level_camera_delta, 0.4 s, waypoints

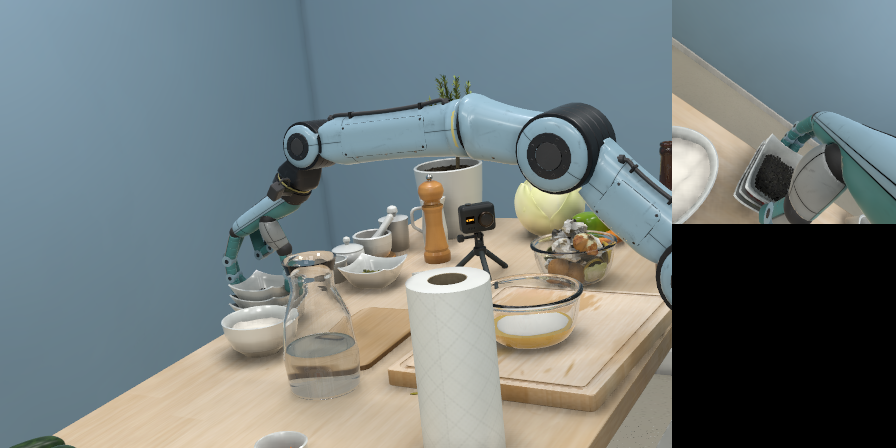R -184 487 1690, 0 100 -1, -87 1 48, 84, tips 18 4 148, 28 106 149, 8 106 149, -12 51 67, -26 50 60. Camera 557, -3 23 97, 99 12 0

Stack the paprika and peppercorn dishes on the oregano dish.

R500501500500500500501t500499500i500501500m500501500r500500500l501499501
